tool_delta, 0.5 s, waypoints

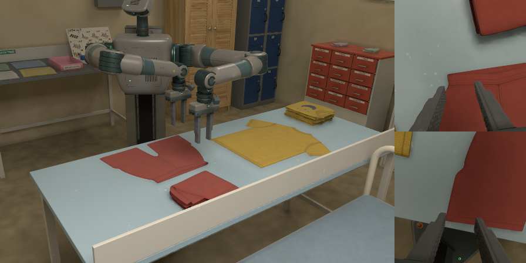R -76 682 1730, 0 100 0, -76 0 -64, 50. L 43 644 1448, 0 100 0, -77 0 -64, 50. Base. Camera 779, 1 39 92, 100 -3 0

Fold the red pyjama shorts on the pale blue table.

R492498575500500500484 L484493611500500500484 B500500500
